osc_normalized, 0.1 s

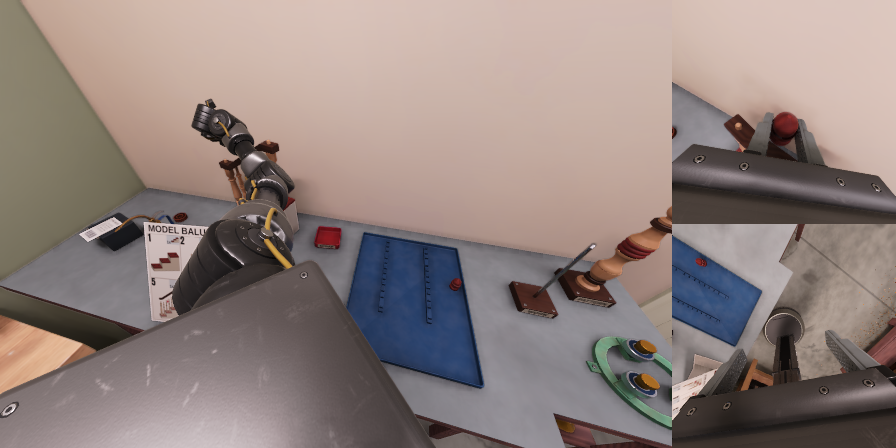R 444 -107 565, 0 0 -100, 0 -100 0, 110. L 187 1026 410, 36 72 -59, 90 -43 4, 31. Base. Head 60 42. Camera 92 73 759, 37 64 -67, 87 -50 0

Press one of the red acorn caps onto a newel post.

[0.000, 0.000, 0.000, 0.000, 0.000, 0.000, -1.00, -0.077, 0.071, -0.069, 0.012, 0.008, 0.041, 1.00, 0.000, 0.000, 0.000, 0.000, 0.000]
